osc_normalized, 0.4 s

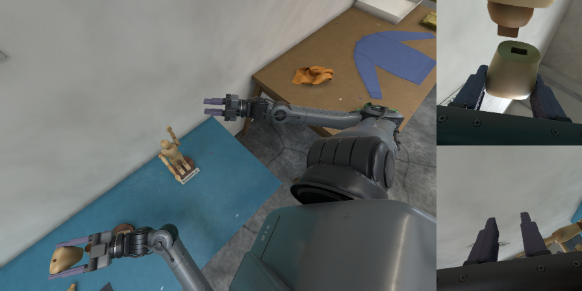R 446 -352 321, 88 47 -2, -20 33 -92, 34. L 499 298 291, 67 64 38, -71 70 5, 60. Base. Camera 193 -50 810, 22 -34 -91, -83 -55 0

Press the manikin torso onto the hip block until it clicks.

[0.000, 0.000, 0.000, 0.000, 0.000, 0.000, 0.28, 0.004, -0.066, -0.040, 0.002, -0.072, -0.012, -0.08, 0.000, 0.000, 0.000]
